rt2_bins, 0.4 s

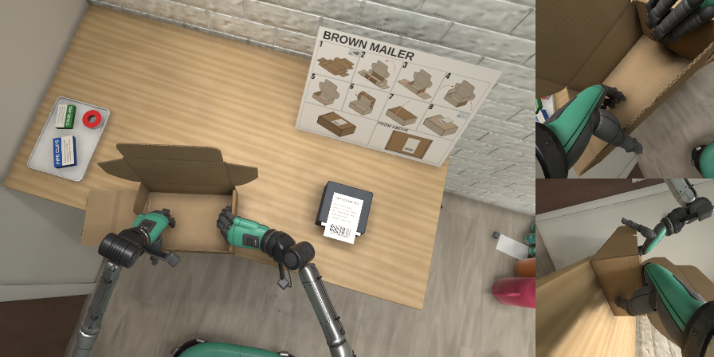R 640 44 890, 60 37 -71, -28 93 24, 11, tips 20 36 125, 21 64 124, 5 62 124, -13 63 121, -27 64 109. L 558 219 881, -28 3 -96, -95 10 28, 93, tips 16 9 124, 21 -97 126, 4 -100 124, -12 -94 122, -27 -94 108. Base. Camera 504 -63 1874, 25 4 -97, 15 -99 0

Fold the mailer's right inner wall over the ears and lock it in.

0 128 127 119 128 128 128 255 127 128 128 128 127 128 128 128 128 128 128 128 128 128 128 128 128 128 128 128 128 13 128 128 128 128 128 128 128 128 128 128 128 128 128 128 128 128 128 128
